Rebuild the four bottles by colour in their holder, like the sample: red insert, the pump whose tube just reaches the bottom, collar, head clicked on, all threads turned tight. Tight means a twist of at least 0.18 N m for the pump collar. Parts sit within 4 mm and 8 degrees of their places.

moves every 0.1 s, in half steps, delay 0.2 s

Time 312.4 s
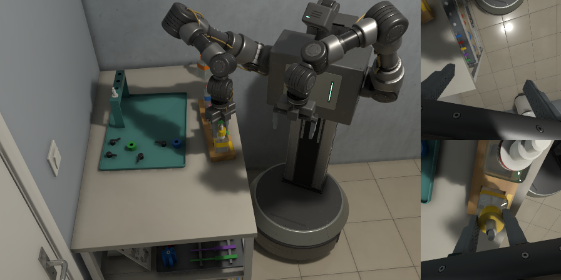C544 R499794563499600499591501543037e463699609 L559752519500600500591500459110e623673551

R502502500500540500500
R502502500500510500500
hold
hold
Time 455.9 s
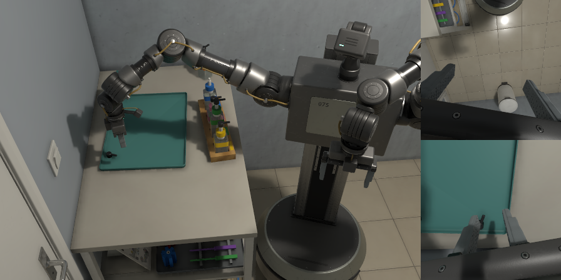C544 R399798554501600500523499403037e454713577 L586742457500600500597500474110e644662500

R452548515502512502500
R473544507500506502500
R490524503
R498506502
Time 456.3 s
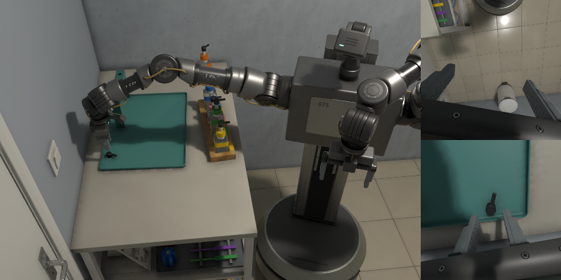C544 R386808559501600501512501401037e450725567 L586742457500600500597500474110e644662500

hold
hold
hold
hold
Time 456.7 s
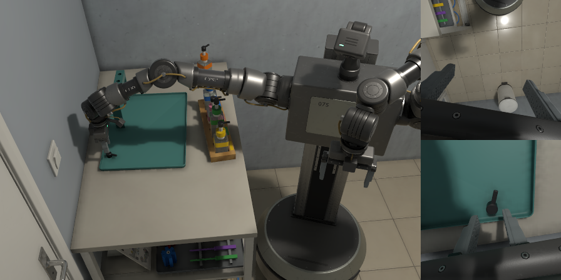C544 R385809559500600500512500401037e450726568 L586742457500600500597500474110e644662500

R500500498
R500500498
hold
hold
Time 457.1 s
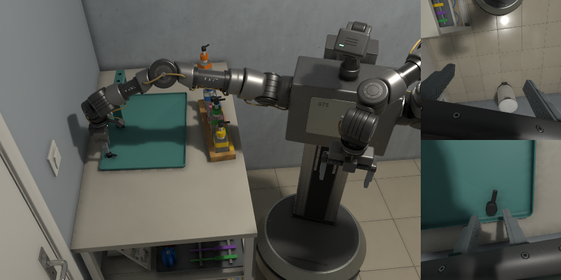C544 R385810559500600500512500401037e450726567 L586742457500600500597500474110e644662500

R500520500500502500500
R502542500
R502548500
R500542500
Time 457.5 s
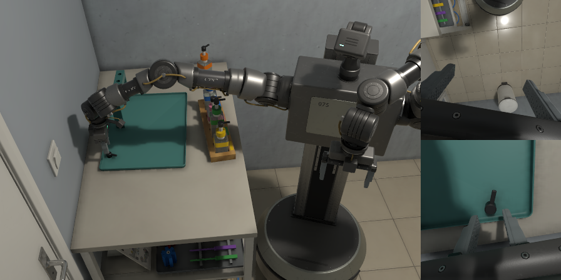C544 R385813559500600500511500401037e449728568 L586742457500600500597500474110e644662500

R500524500
hold
hold
hold
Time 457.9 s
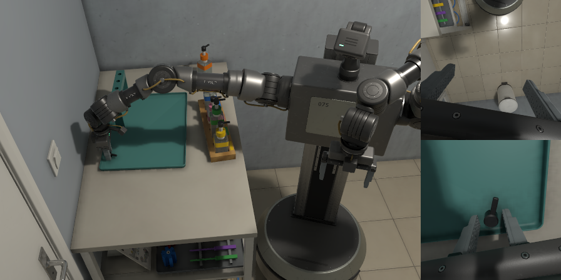C544 R385820559500600500511500401037e449731568 L586742457500600500597500474110e644662500

hold
hold
R500500500500500500463
hold
hold
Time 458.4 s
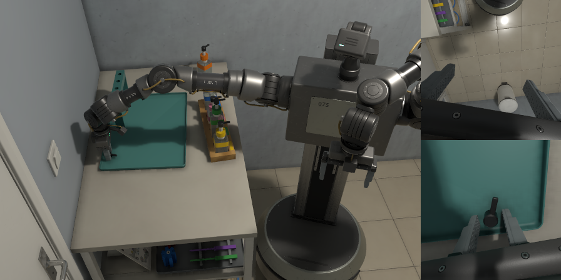C544 R385820559500600500511500401037e449731568 L586742457500600500597500474110e644662500

hold
hold
hold
R504484498
R508458497500498500500
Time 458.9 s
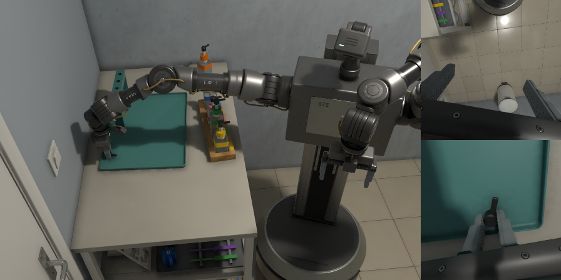C544 R385820559500600500511500401020e449731568 L586742457500600500597500474110e644662500

R523444492500494500500
R548444485500488500500
R566448478500482500500e523430555
R583446474500476500500e531420555
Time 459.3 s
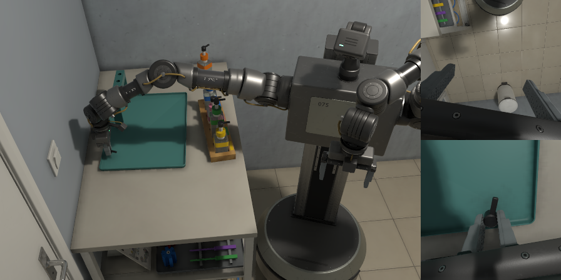C544 R388811557500600500514500401020e451723573 L586742457500600500597500474110e644662500

R595442471500474498500e537424554
R602438468500472498500e537432548
R602440468500472498500e538438538
R602440466500472498500
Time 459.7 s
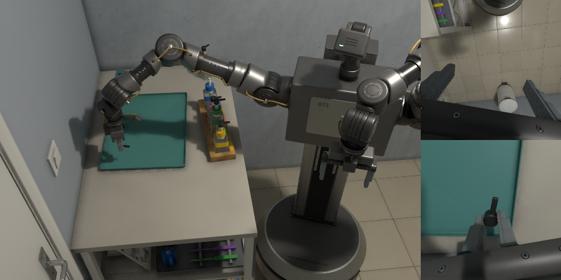C544 R404801552499600499530500404020e456710583 L586742457500600500597500474110e644663500

R602440464500472498500
R602440464500470498500
R602440464500470498500
R602438464500470498500
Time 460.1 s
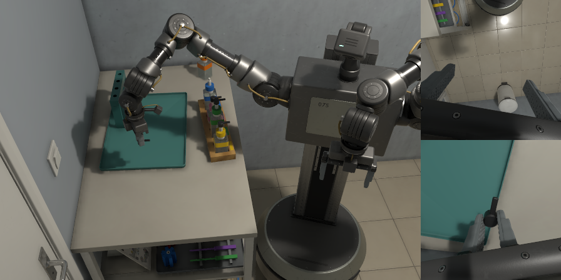C544 R429786544499600500551500414020e467695592 L586742457500600500597500474110e644663500

R602438464500472498500
R604440464500472498500e541450496
R600442464500472498500e535458493
R592448467500474498500e527470495
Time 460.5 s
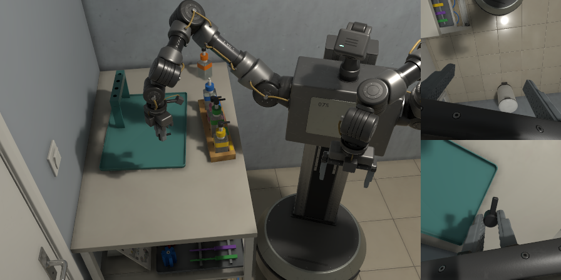C544 R448774538499600500567500426020e473688594 L586742457500600500597500474110e644663500

R575462473500478498500e513486493
R550488481500486498500e490508495
R527516487500492498500e477522494
R511520493
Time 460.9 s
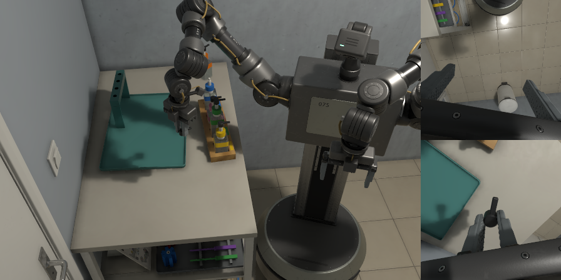C544 R467763531499600500580501439020e479680593 L586742457500600500597500474110e644662500

hold
hold
hold
R502500500
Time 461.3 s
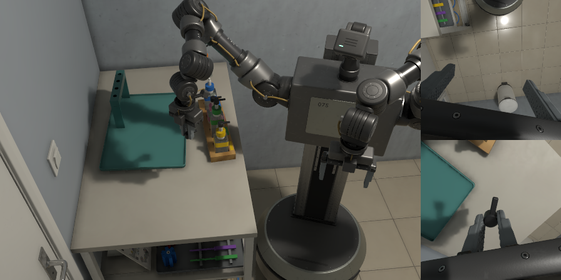C544 R470766530500600500582500442020e476683592 L586742457500600500597500474110e644663500

hold
B497500494
B492500483
B487500469
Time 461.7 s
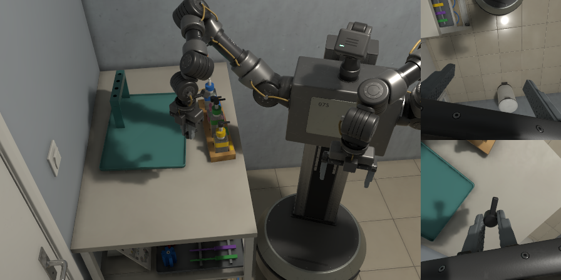C544 R471766530500600500582500442020e476683593 L586742457500600500597500474110e644663500

R501498508 L499496508 B481501457
B476501446
R499500506 B472502438
B470502433
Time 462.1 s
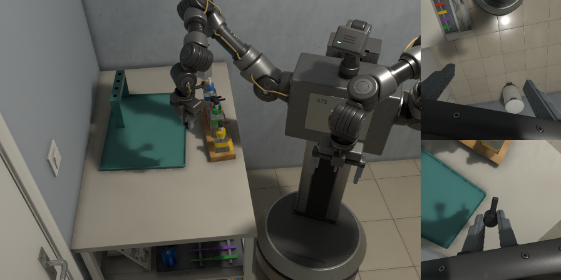C544 R469766551500600500575501434020e483683617 L576742466500600500593500464110e638663504

R502498502 B468502429
L502500500 B467502426
B467502426
B468502429
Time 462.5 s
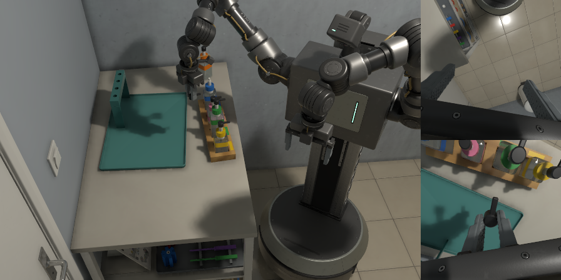C544 R473766594500600500559500420020e501684657 L560742489500600500584500445110e628663512

B470502434
B475502443
B479501452
B484501464
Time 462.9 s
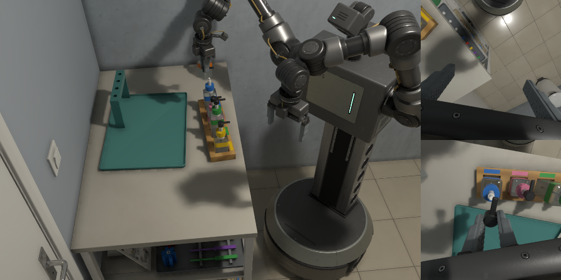C544 R487766636500600500541500409020e525684689 L549742515500600500570500429110e620663522

R499500494 L499502494 B489501476
L499502494 B495501488
R499500494 L501500494
hold
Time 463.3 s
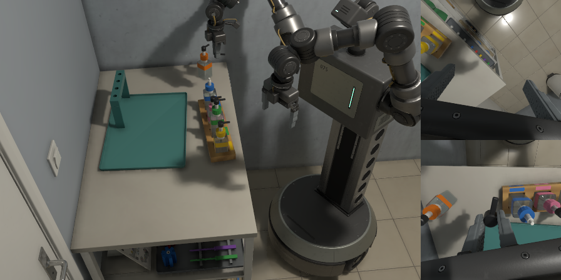C544 R496766653499600500532500405020e536684700 L546742527500600500563500422110e618663526

hold
hold
hold
R497500488500496500500 B500500500
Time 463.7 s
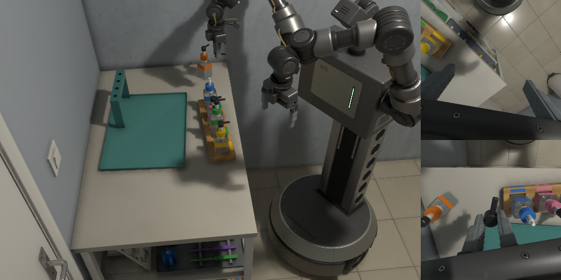C544 R495766652500600500532501405020e536683699 L546742525500600500563500422110e618663526

R489502467500490500500
R480508442500482500500
R474514421500476500500
R470516415500474500500e440496436
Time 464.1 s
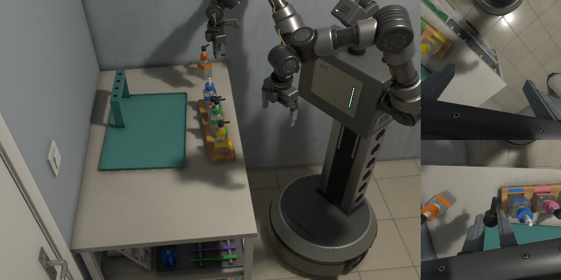C544 R494766648500600500537501407020e532682694 L546742526500600500563500422110e618663526

R472518421498476500500e441508444
R481524444498482500500e454512461
R491526471498490502500
R497516488
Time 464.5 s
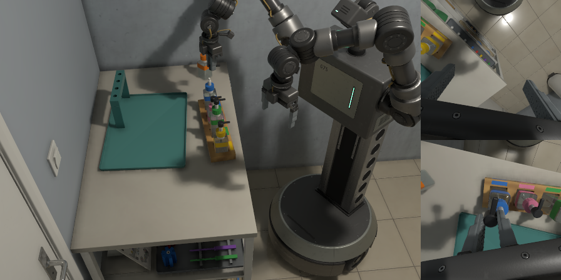C544 R488770630500600501553500415020e520682681 L546742526500600500563500422110e618662526

hold
R500498500500500500500
hold
R500502500
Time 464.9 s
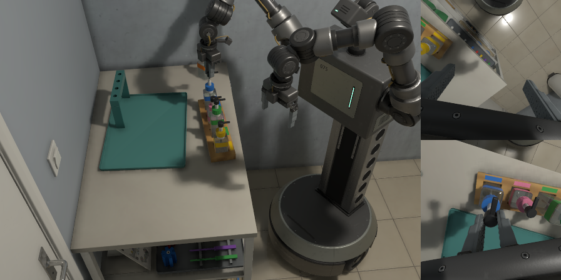C544 R487773628499600500556500417020e518683680 L546742526500600500563500422110e618662526

R498508500
R496514500500500498500
R498514500
R500512500
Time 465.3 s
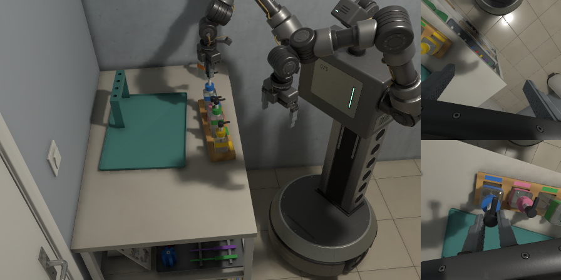C544 R487774628500600500556500417020e517684680 L546742526500600500563500422110e618662526

R500510500
R500510500
R500516500
R500524500
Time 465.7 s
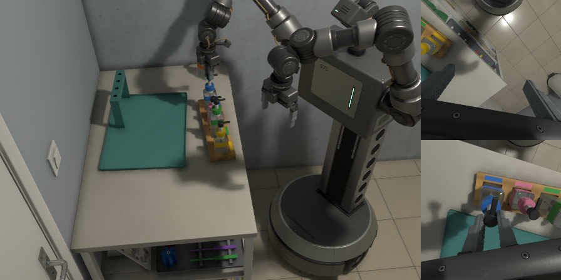C544 R487777628500600500556500417020e516684679 L546742526500600500563500422110e618662526

R500532500
R500538500
R500536502
hold
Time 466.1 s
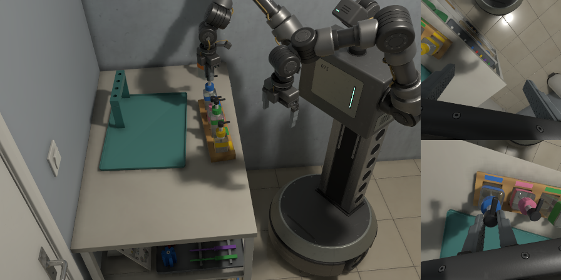C544 R487779628499600500555501417020e514686679 L547741526500600500563500422110e618662526

R500518502
R500506502
R500496500
R502488500
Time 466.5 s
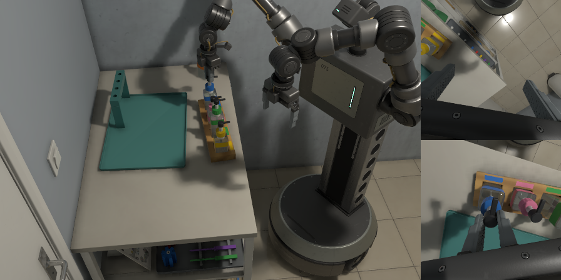C544 R487779628499600500555500417020e515686679 L546742526500600500563500422110e618663526

R502486500
hold
hold
hold
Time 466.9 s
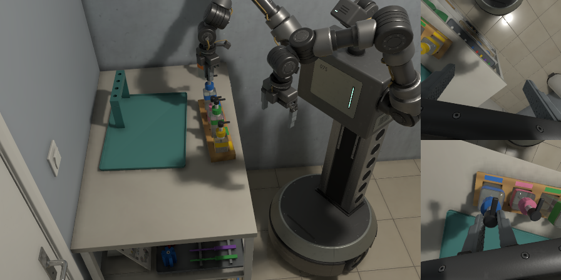C544 R487777628500600500556500417020e516685679 L546742526500600500563500422110e618662526

R500508500
R502512500
R502508500
hold
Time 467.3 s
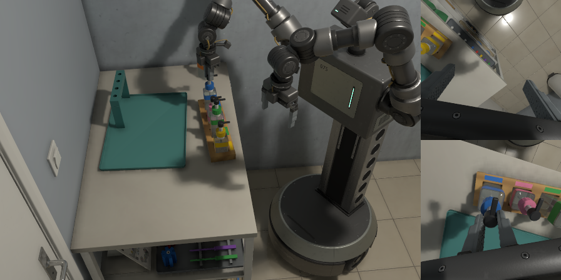C544 R487779628500600500556500417020e515685679 L546742526500600500563500422110e618662526

hold
hold
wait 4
R502498500502500500520
hold
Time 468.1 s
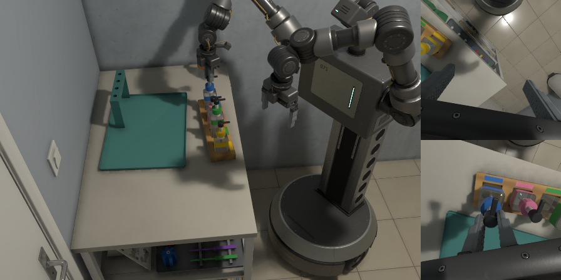C544 R487779628500600500556500417020e515686679 L546742526500600500563500422110e618662526

hold
hold
hold
hold
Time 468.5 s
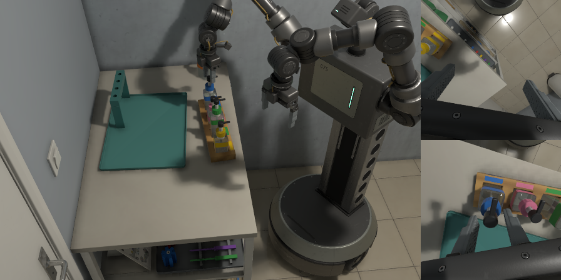C544 R487779628500600501556501417040e515685679 L546742526500600500563500422110e618662526

R500486500
R500462500
R502438500
R502420500e525482507
R500418498e523484506
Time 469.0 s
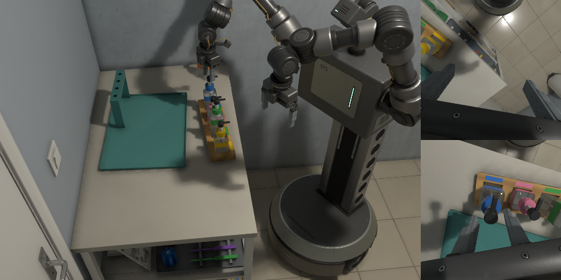C544 R487774628500600501556501417040e519682679 L546742526500600500563500422110e618662526

R500434498
R500456500
hold
R500496500
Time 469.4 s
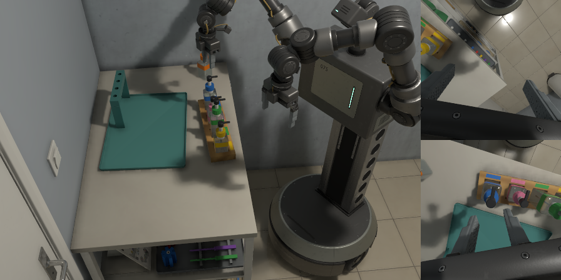C544 R487759628500600501556500417040e523679679 L546742526500600500563500422110e618663526

hold
R500500500498500500500
hold
R500500500500500500500
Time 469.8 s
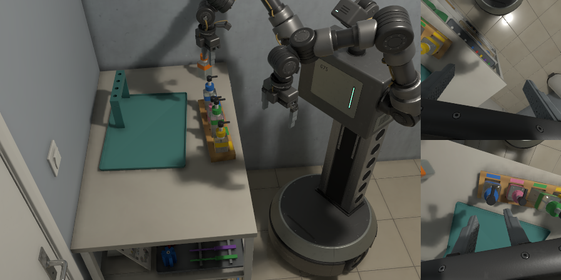C544 R487757628500600501556500417040e524678679 L546742526500600500563500422110e618663526

hold
hold
hold
hold
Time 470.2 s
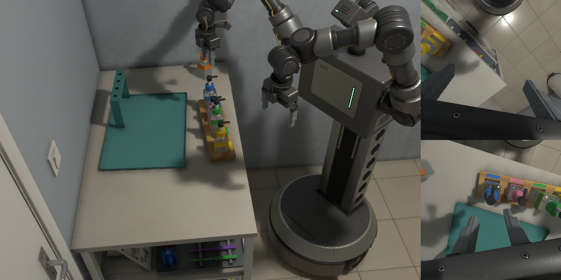C544 R487757628500600500556500417040e524678679 L546742526500600500563500422110e618663526

hold
hold
hold
hold
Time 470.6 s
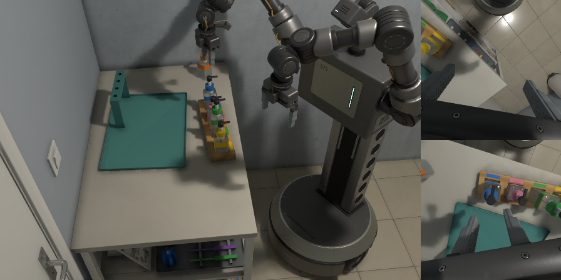C544 R487757628500600500556500417040e524678679 L546742526500600500563500422110e618663526

hold
hold
hold
hold
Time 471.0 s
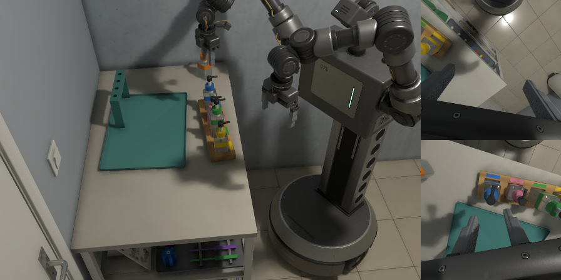C544 R487757628500600500556500417040e524678679 L546742526500600500563500422110e618663526

done
